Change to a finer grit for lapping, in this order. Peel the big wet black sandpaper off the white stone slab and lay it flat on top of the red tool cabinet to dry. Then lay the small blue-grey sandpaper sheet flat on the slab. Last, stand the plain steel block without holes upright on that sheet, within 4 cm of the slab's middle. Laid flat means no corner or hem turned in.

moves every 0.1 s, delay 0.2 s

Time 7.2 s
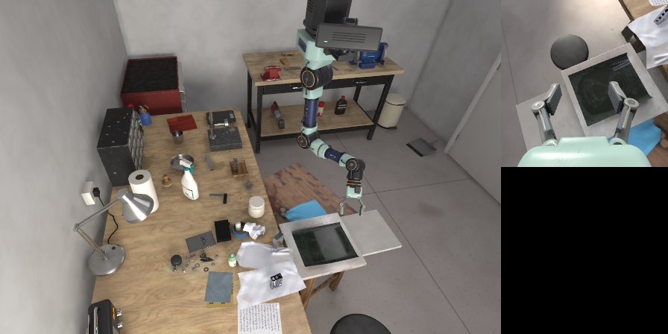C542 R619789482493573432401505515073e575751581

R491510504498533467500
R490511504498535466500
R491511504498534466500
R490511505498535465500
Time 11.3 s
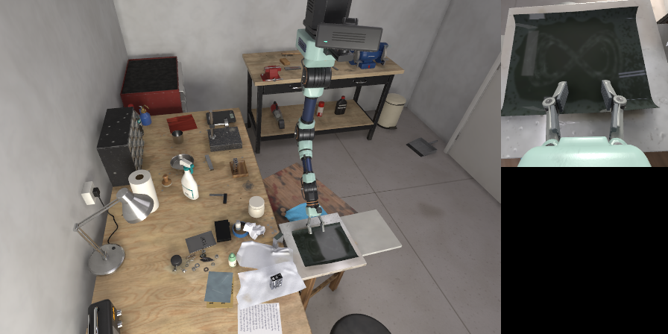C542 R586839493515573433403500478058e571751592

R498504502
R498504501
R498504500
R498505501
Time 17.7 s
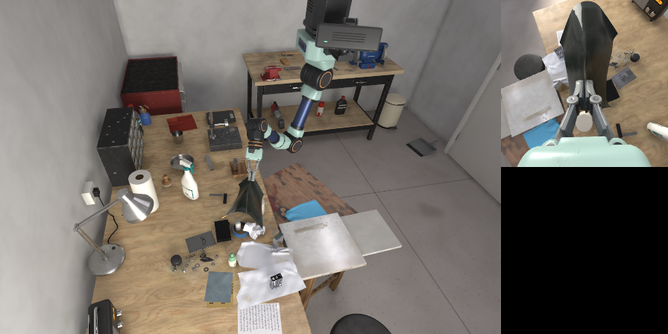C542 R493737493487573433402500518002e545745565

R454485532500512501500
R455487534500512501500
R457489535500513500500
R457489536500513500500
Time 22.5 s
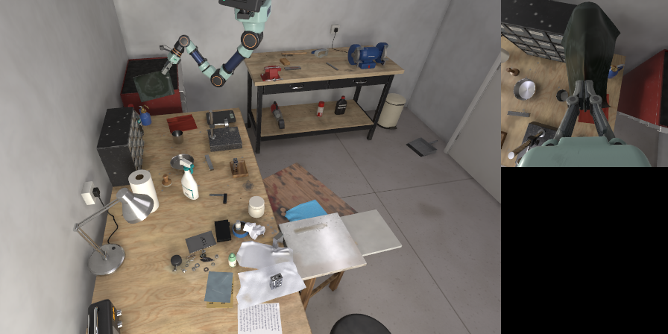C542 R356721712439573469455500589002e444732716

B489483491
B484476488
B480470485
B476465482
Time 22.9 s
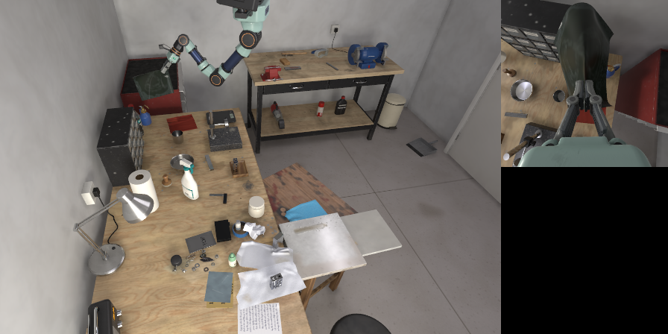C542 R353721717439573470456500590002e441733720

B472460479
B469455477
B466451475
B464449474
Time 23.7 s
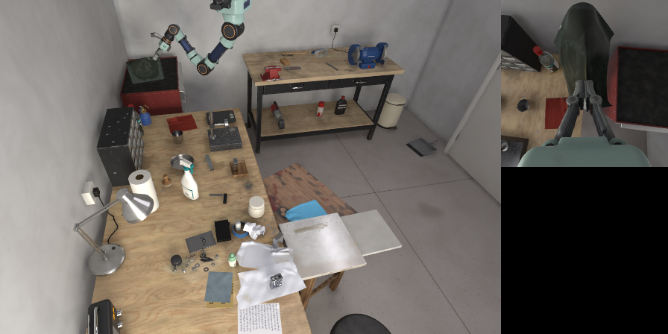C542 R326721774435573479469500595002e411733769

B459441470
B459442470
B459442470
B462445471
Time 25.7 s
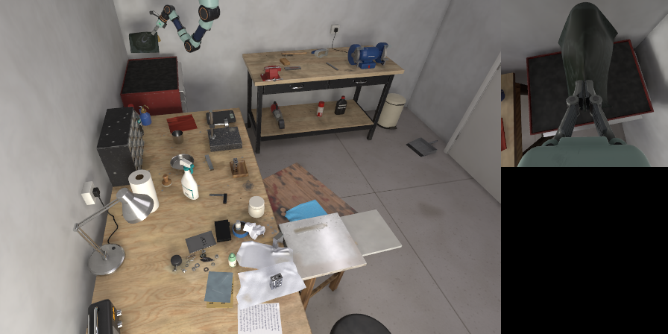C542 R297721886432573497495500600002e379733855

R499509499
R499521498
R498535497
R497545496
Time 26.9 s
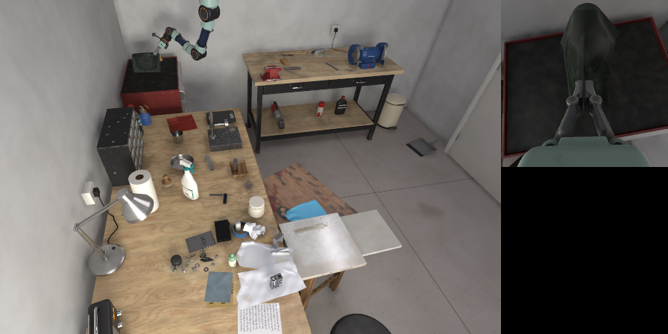C542 R294767882432573496494500600002e394744841

R500538499
R500535499
R500531500
R500530500
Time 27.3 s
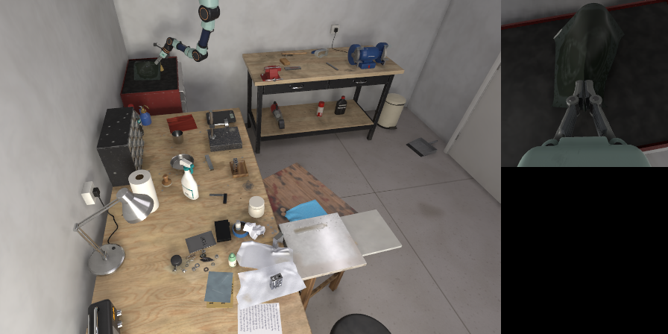C542 R293785881432573496494500600002e396745840

R500528500
R500524500
R501520500
R501515500
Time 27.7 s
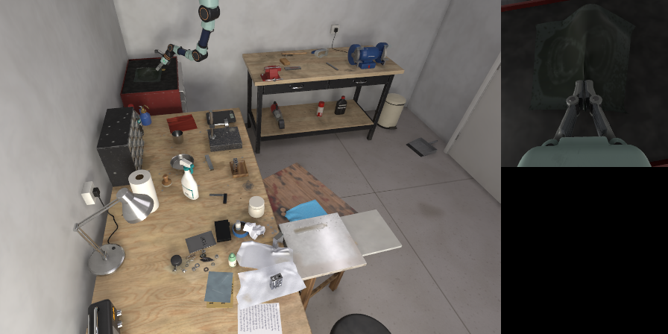C542 R293797881432573496494500600002e395745840

R500512501
R500510500
R500506500
hold
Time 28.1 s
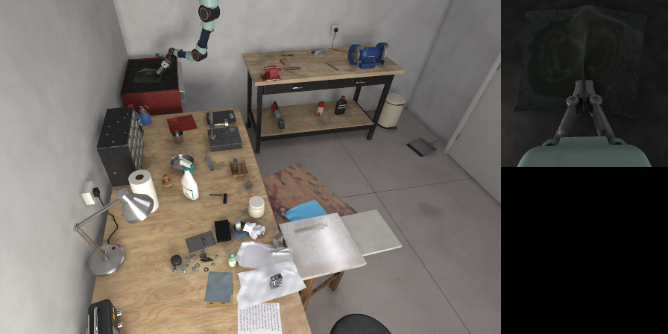C542 R293804882431573496494500600002e394744841

hold
hold
R500502500
R500503500500500500518
hold
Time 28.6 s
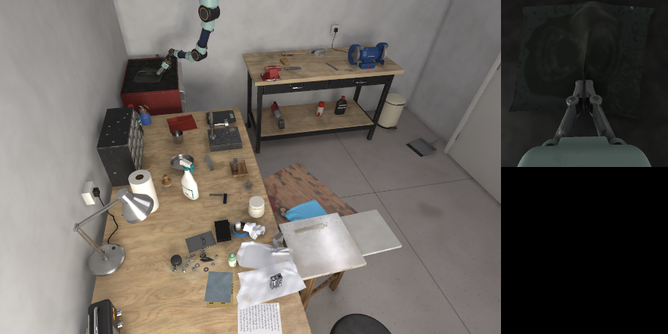C542 R293805882431573496495500600002e394744841

hold
hold
R501502499500500500522
hold
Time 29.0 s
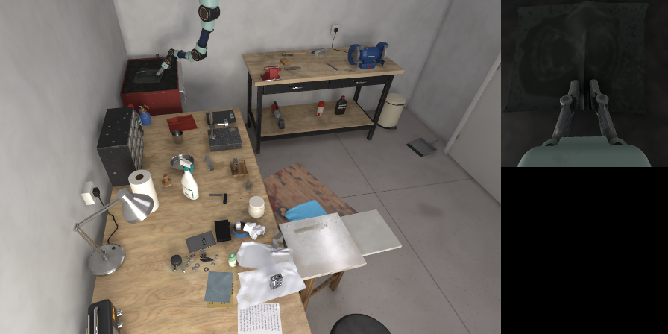C542 R293805882431572496495500600020e394744841

R501503499
hold
R501502500500500499524
R500503500
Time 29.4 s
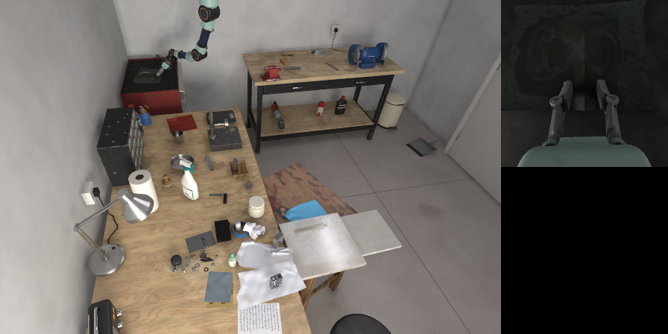C542 R293805882431572496495500600042e394744841

hold
R501495499
R501483499
R501469498
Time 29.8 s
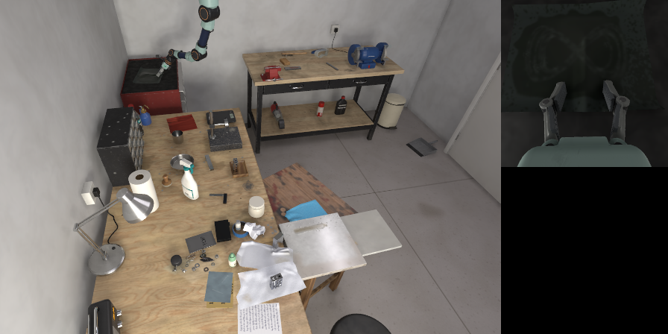C542 R293806882431573496495500600066e394744841

R502460496
R505454489
R508453483
R512455478499499501500
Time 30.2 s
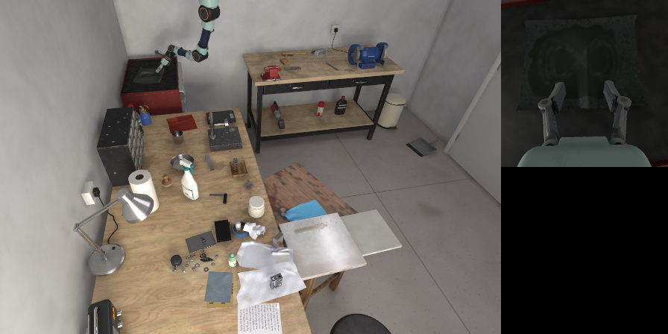C542 R294791880432573497495500600066e398746838

R514457476
R515458474500500501500
R515458473
R518460473
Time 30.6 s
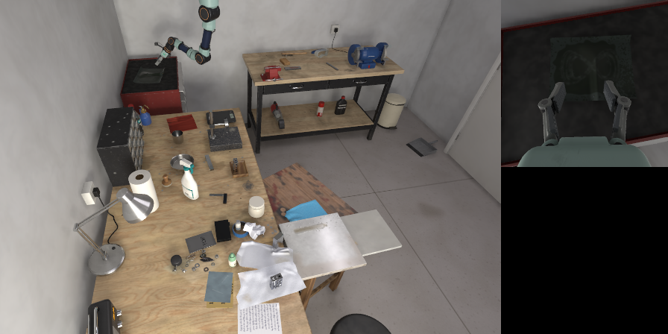C542 R300772871431572497495500600066e404748833

R520460472499499501500
R521465471
R520472472
R516480478499500500500
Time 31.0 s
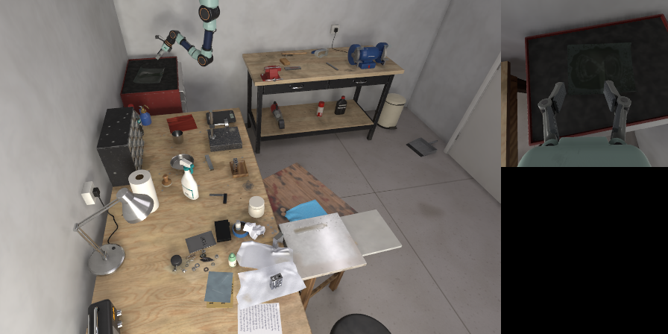C542 R307756860430571497495499600066e407749829

R512488485
R506494493
hold
hold
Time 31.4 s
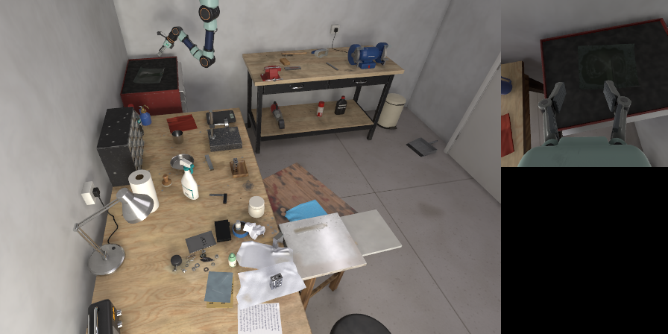C542 R314747851430571497496500600066e411750826

hold
B501501501
B505505505
B510509510
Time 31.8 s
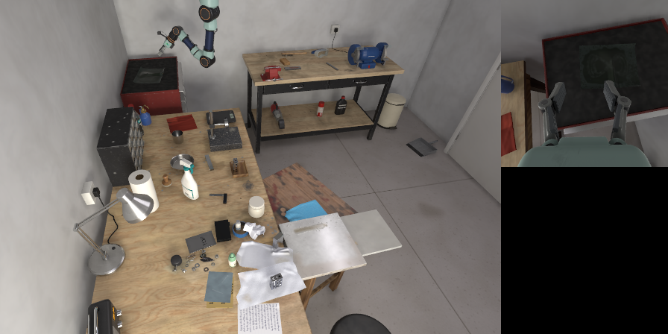C542 R314747850430571496495500600066e411750826

B515514515
B520519520
B525524526
R500500499 B529529531
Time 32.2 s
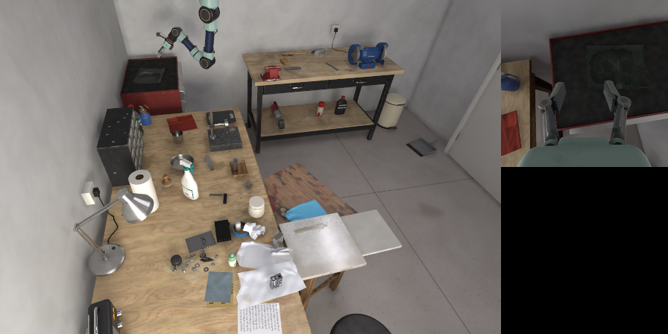C542 R314747841430571494492500600066e412750821

B532533534
B537537538
B540540542
B543543545
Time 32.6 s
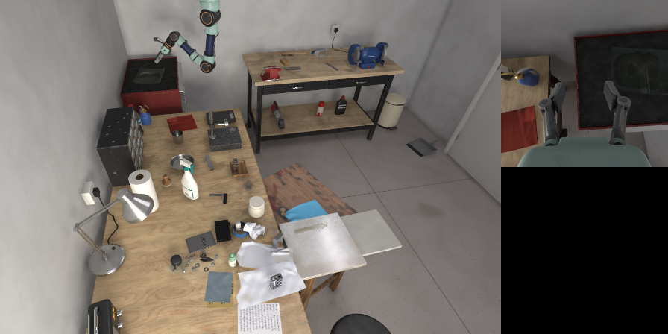C542 R316747808431571486481500598066e416750798

B546546549
B547548551
B549551553
B550552553
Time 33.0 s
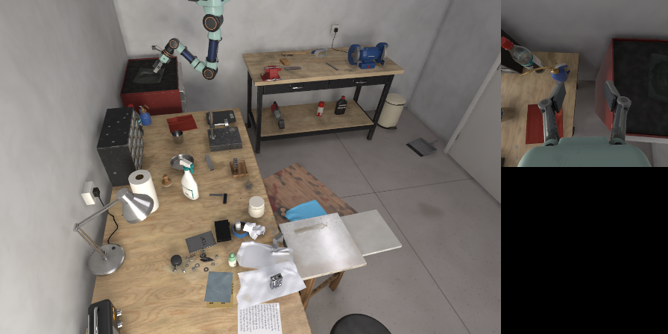C542 R323747771433571478469500595066e422750778

B551553555
B551553555
B551552554
B550551553
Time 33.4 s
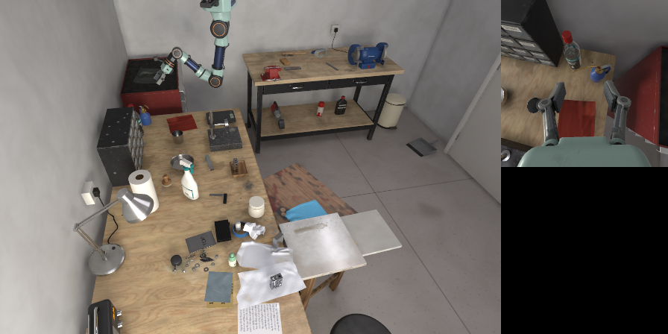C542 R339747725438571468454500589066e435750748

B550551554
B547548550
B546547549
B543543545
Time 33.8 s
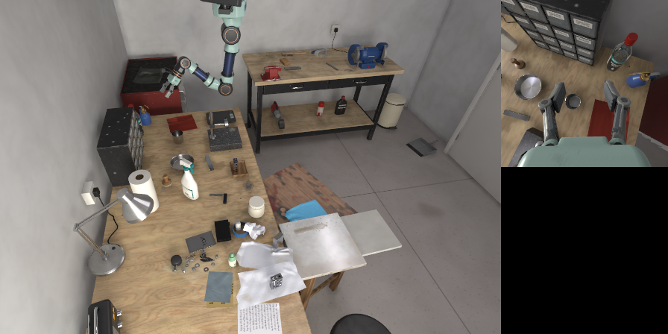C542 R364747678444571457439500579066e458750714

B540540542
B537537539
B533533536
B530529532
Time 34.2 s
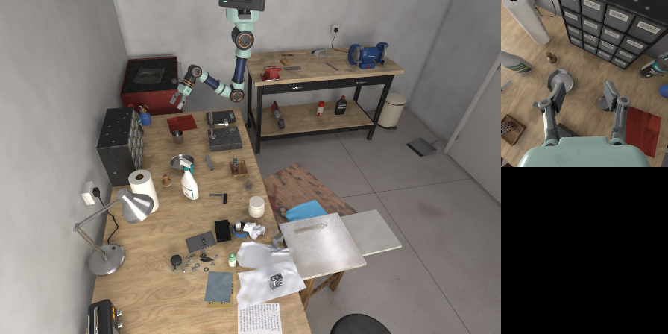C542 R385747651450571451430500572066e471750699

B525525526
B521521522
B516515516
B511510511
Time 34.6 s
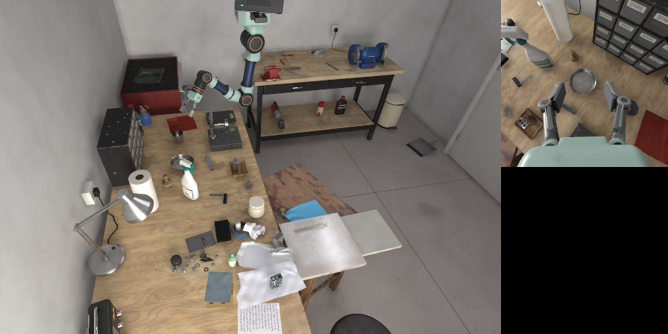C542 R405747630455571446424500565066e488750684

B506505506
B502500503
B504496504
B510492509
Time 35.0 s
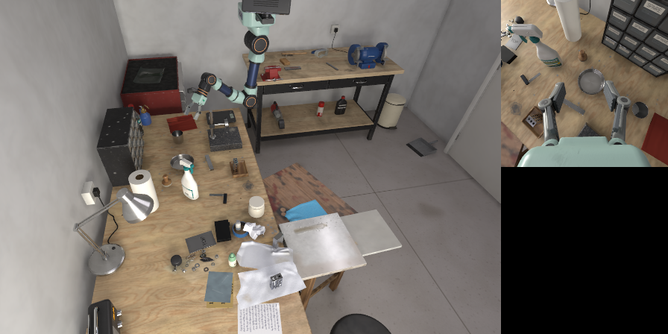C542 R409747625456571445422500563066e492750682

B517487515
B523483521
B528480526
B532476530
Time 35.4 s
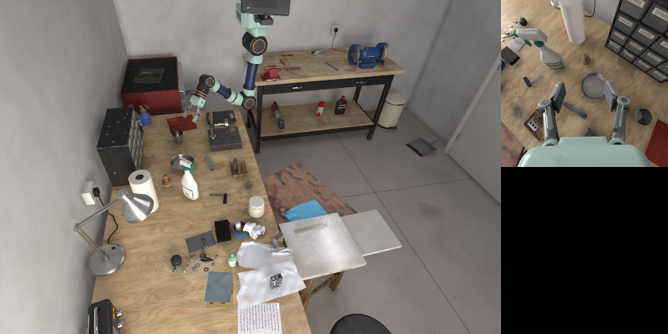C542 R408747616458571444420500560066e490750677

B537472534
B542469538
B545468541
B549465545
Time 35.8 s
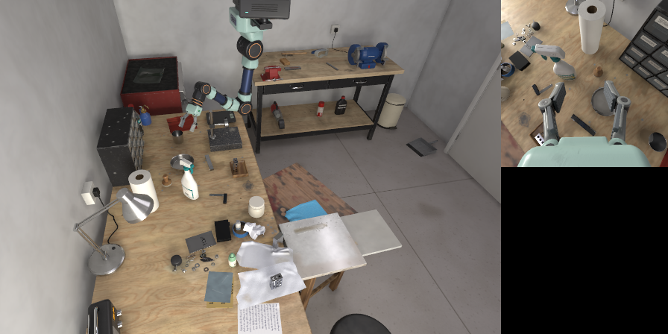C542 R408747587464571439414500551066e482750655

B552463547
B556460550
B556459552
B559458554
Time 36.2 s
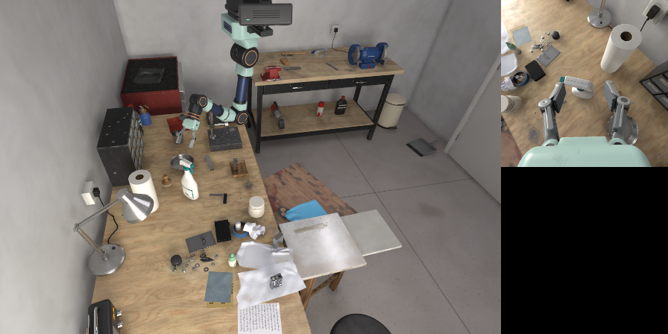C542 R412747554471571436409500540066e478750634

B560457555
B560457554
B558458553
B558459553
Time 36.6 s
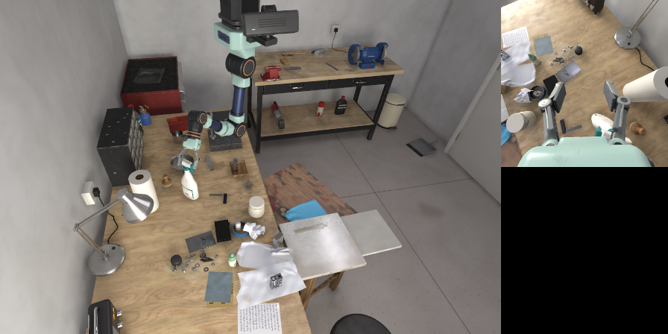C542 R425747507484571432403500523066e475750594

B558459552
B555461550
B552462548
B549464545
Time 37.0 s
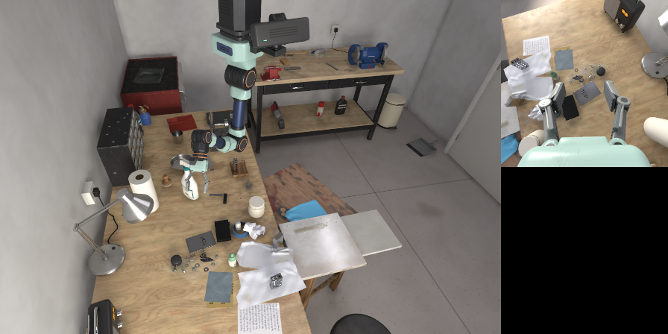C542 R442747469494571430400500508066e478750563

B546466542
B541470538
B537473534
B533476530
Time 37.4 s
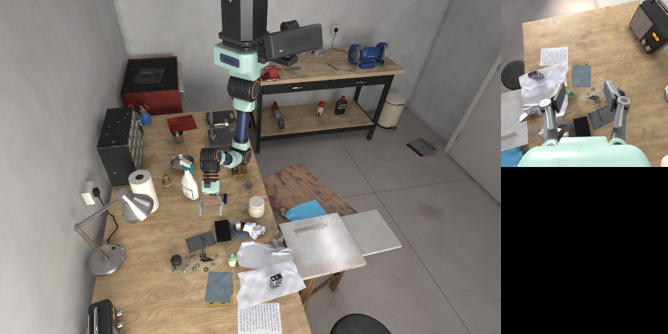C542 R461747441503571430400500495066e485750538

B527479525
B522483521
B516487516
B511492510
